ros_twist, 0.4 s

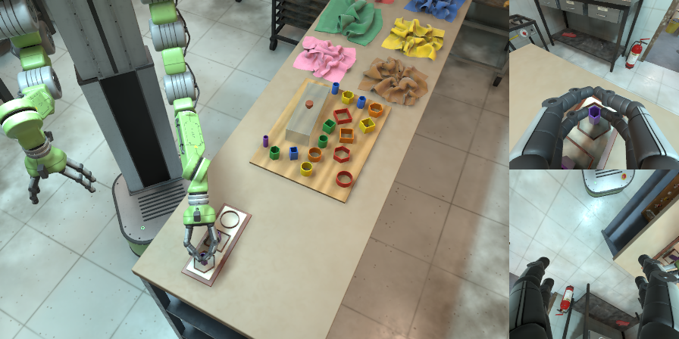R 469 -211 274, 11 0 -99, 15 99 1, 126, tips 18 -74 147, 18 74 147, -18 74 147, -18 -74 147. L 698 82 78, 78 -24 -57, -30 -96 0, 0, tips 18 5 146, 18 -8 146, -18 -15 147, -18 17 147. Base. Camera 1242 59 1237, -54 19 -82, 36 93 -2

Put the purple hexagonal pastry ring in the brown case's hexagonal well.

right_twist: {linear: {x: 0.000, y: 0.000, z: 0.000}, angular: {x: 0.00, y: 0.00, z: 0.00}}
right_gripper: {position: 0.126}
right_thumb: {thumb_x: 0.000, thumb_y: 0.000, thumb_z: 0.000}
right_index: {index_x: 0.000, index_y: 0.000, index_z: 0.000}
right_middle: {middle_x: 0.000, middle_y: 0.000, middle_z: 0.000}
right_ring: {ring_x: 0.000, ring_y: 0.000, ring_z: 0.000}
left_twist: {linear: {x: 0.000, y: 0.000, z: 0.000}, angular: {x: 0.00, y: 0.00, z: 0.00}}
left_gripper: {position: 0.026}
left_thumb: {thumb_x: 0.000, thumb_y: 0.040, thumb_z: 0.004}
left_index: {index_x: 0.000, index_y: -0.036, index_z: 0.004}
left_middle: {middle_x: 0.000, middle_y: -0.027, middle_z: 0.004}
left_ring: {ring_x: 0.000, ring_y: 0.022, ring_z: 0.004}
cmd_vel: {linear: {x: 0.000, y: 0.000}, angular: {z: 0.000}}
